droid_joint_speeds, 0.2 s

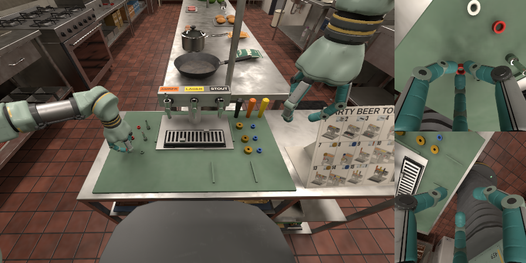R joints 138 47 -112 117 -91 110 27, 377 -226 1146, 0 0 -100, -100 -3 0, 45, tips 0 -31 147, 26 15 146, -26 15 146. L joints 85 51 -99 101 -124 93 13, 490 289 847, 0 0 -100, 98 -18 0, 11, tips 0 14 146, 11 -7 146, -12 -7 146. Torso joints 350. Base. Head 0 48. Camera 105 1 1383, 67 0 -74, 0 -100 0

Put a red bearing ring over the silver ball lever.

[0.00, 0.00, 0.00, 0.00, 0.00, 0.00, 0.00, 0.68, 0.000, 0.000, 0.000, 0.000, 0.000, 0.000, 0.000, 0.000, 0.000, 0.40, -0.16, 0.06, -0.05, 0.16, 0.40, -0.15, 1.00, 0.000, 0.000, 0.000, 0.000, 0.000, 0.000, 0.000, 0.000, 0.000, 0.000, 0.000, 0.000, 0.00, 0.00, 0.00]
